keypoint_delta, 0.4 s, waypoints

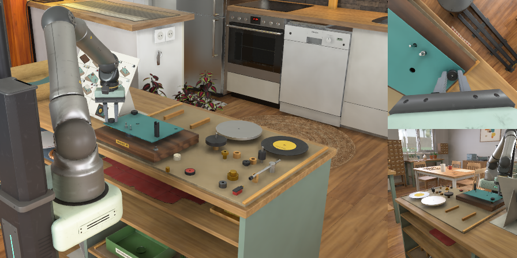R -313 696 1777, 0 100 0, -100 0 -8, 25. Base. Camera 784, 0 38 92, 100 -1 0

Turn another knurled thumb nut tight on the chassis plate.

R501500500491500493509500508 B500500500
